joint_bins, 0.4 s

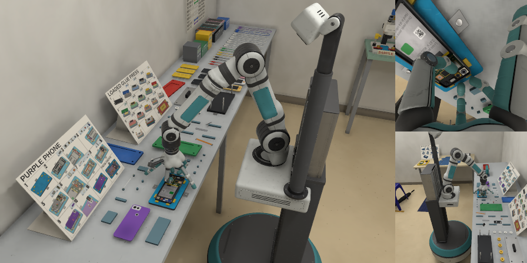R joints -21 15 126 -4 40 119, 448 138 17, 0 -5 -100, -9 -99 5, 33, tips 0 -25 132, 113 -37 129, 14 20 132, -15 20 133, -112 -36 129. Torso joints 521. Base. Camera 33 1184 1033, 23 -79 -57, -96 -29 1

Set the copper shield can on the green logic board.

128 125 128 128 132 128 56 128 129 127 128 128 128 128 129 129 128 128 128 128 128 128 128 128 128 128
